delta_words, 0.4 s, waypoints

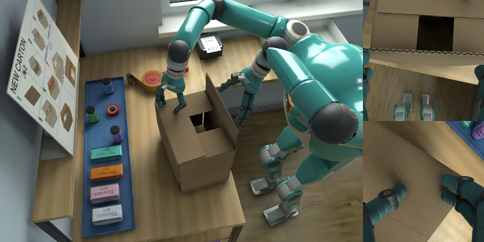R -62 892 707, -18 97 -17, -80 -4 59, 43, tips 0 -30 146, 12 30 147, -12 30 147. L 149 814 653, -46 88 -15, -32 -1 95, 126, tips 0 75 145, 12 -74 147, -12 -74 147. Base. Camera 1144, -2 81 58, 100 2 0

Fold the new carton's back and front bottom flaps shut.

R left 1 down 9 away 3 tipaway 1 open 3t500498500i500500500m500502501 L left 50 down 13 near 17 tipaway 1 tipright 2i500500500m500500499
